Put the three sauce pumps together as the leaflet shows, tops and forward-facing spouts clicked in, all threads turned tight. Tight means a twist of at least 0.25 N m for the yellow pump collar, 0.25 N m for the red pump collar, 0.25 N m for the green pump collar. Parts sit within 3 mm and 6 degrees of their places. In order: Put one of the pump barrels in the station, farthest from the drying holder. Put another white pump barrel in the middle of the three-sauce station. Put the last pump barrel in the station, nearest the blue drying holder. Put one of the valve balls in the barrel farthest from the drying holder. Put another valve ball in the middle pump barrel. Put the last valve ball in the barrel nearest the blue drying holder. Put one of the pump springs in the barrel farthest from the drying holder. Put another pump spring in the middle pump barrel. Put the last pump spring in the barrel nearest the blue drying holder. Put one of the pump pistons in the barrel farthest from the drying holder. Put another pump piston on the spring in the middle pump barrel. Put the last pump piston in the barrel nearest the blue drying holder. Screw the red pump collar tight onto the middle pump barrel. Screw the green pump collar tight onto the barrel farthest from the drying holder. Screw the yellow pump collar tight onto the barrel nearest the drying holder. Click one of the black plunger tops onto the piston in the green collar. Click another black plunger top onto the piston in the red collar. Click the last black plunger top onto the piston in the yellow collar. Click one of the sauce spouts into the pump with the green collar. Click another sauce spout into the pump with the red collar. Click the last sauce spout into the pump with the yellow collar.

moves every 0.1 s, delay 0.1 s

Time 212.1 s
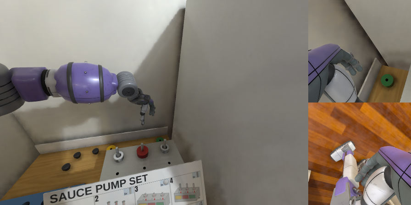C527 R549718187474551582475579444029t515525624i521569625m504569626r488570622e574600167 L497578356500600500452500412070t516496625i523411626m506410625r490460566e420520299

hold
hold
hold
hold
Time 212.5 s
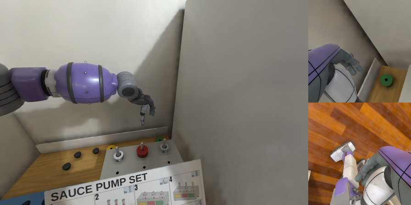C527 R549718187474551582475579444029t515525624i521569625m504569626r488570622e574600167 L497578356500600500452500412070t516496625i523411626m506410625r490460566e419520299

L500499500
R499503499e493502495 L500499500e499502500
R499508498e487506491 Le499505500
R499511497e485509491 Le499509501
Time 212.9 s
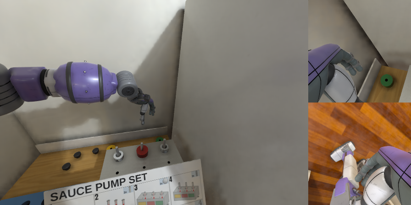C527 R548718187473551582475579444029t515525624i521569625m504569626r488570622e572599166 L497577356500600500452500412070t516496625i523411626m506410625r490460566e419519298

R501511500e487509493 L500499500e499509500
R501508502e488507495 L500500500
R501504502e491503496
Re495500498
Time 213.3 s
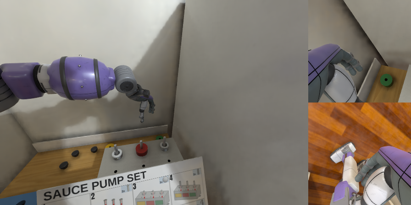C527 R548718185474551582475579444029t515525624i521569625m504569626r488570622e567599162 L496572355500600500452500412070t516496625i523411626m506410625r490460566e418518297

hold
hold
hold
L503503504500501500500i500499500m500501500
L506507508500503500500t500493500i500502500m500503500r500500499
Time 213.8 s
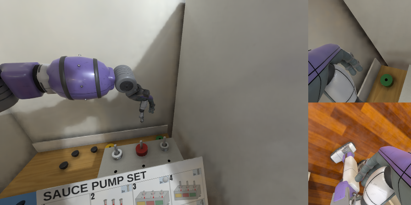C527 R548718186474551582475579444029t515525624i521569625m504569626r488570622e565599161 L496572355500600500452500412070t516496625i523411626m506410625r490460566e418518297

L511515514500507500500t499499500i500501500m500501500r499500500
L516522519500510500500t500495500i500502500m500503500
L521531524500512500500t500502500i500500499m500499500r500500501
L523537527500512500500t500502500
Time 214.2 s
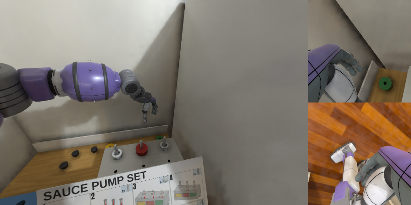C527 R548718186474551582475579444029t515525624i521569625m504569626r488570622e565599161 L501578360500600500444500417065t515493625i523412626m506412625r490460566e423522301

L522542527500512500500i500499500e532527516
L520545525501511500500e531530513
L517547521501510499500e529533510
L514550518501508499500
